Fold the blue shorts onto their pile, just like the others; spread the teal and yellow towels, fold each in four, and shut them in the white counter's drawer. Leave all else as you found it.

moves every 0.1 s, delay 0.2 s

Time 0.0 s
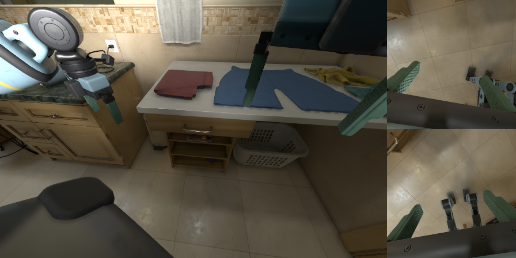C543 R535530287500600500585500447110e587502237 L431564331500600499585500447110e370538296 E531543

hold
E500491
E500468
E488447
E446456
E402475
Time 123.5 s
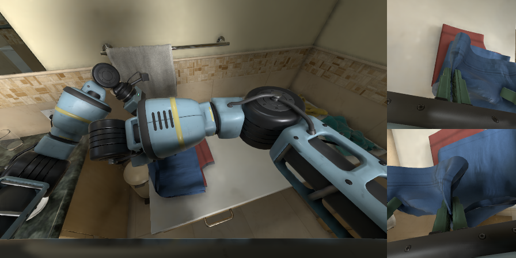C546 R467596318515583554528549417006e535542296 L462588349554584510523496403005e401581285 E500546

hold
hold
hold
hold
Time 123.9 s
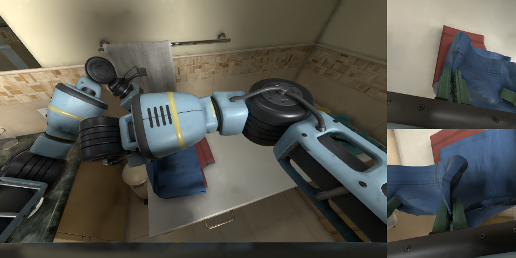C546 R467593317515582555528550418006e535540296 L463585348554583511523497403005e401579285 E500546

hold
R505501501500502499500 L504502501499500499500
R509503502500503497500 L510505502498500498500
R514505503499505495500 L516507503497500497500
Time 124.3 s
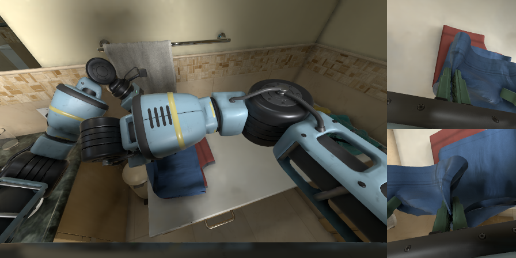C546 R467593317515582555528550418006e535540296 L463585348554583510523497403005e402580285 E500546

R518506503499506494500 L520509504497499496500
R520506503499506494500e503496501 L521511505497499496500
R519507503499506494500e502491500 L520511505497500496500
R519507504499507494500e501495500 L519511504497500496500
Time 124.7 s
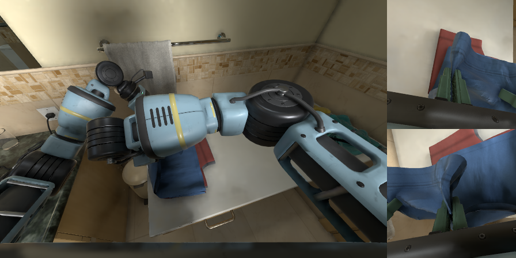C546 R474596319525581552525547415006e536539296 L470588350558581507524492403005e407582287 E500546

R518508503499506494500e501498500 L519512504497499496500
R518509503498504495500e504497501 L520513504497499497500
R518509503498503495500e504492500 L520513504498499497500
R518510503498502495500 L520514504498500497500
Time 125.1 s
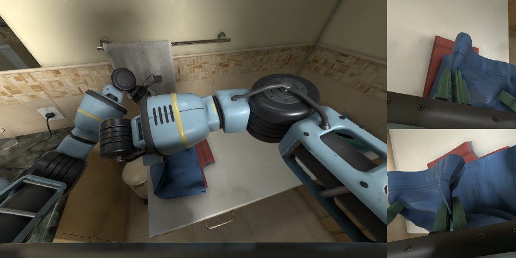C546 R482599320537579549522544413006e537537296 L479593352563578503523485404005e414584288 E500546

R517510503498502496500 L519514504498500497500
R517512502497502496500 L518515503497499498500
R517512503497502495500 L518515503497499498500
R515512502498501495500 L516516503498499497500
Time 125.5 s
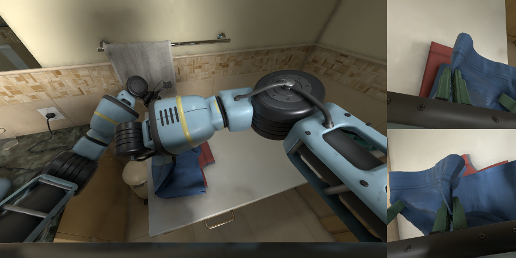C546 R490604322544578545521539411006e540537297 L487600354566575501523481405005e420586289 E500546

R514513502498501496500 L514517503498500497500
R512514502498501498500 L512517502498500499500
R510515502498501499500 L511518502498500500500
R509517502498500501500 L510520501498500501500
